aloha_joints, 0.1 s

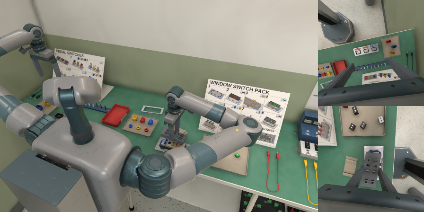R joints 82 37 -80 124 87 -98 1, 489 -140 92, 0 0 -100, -100 9 0, 53. L joints 1 112 9 101 114 -95 13, 436 588 301, 0 0 -100, 0 100 0, 128. Torso joints 659. Base. Camera -295 -442 992, 69 34 -64, 42 -91 -3
[0.014, 1.956, 0.154, 1.758, 1.982, -1.653, 0.232, 1.00, 1.428, 0.646, -1.398, 2.156, 1.521, -1.706, 0.021, 0.42, 0.659, 0.000, 0.000, 0.000]

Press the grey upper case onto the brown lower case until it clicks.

[0.013, 1.955, 0.153, 1.759, 1.981, -1.651, 0.233, 1.00, 1.393, 0.654, -1.419, 2.191, 1.489, -1.688, -0.111, 0.35, 0.660, 0.000, 0.000, 0.000]
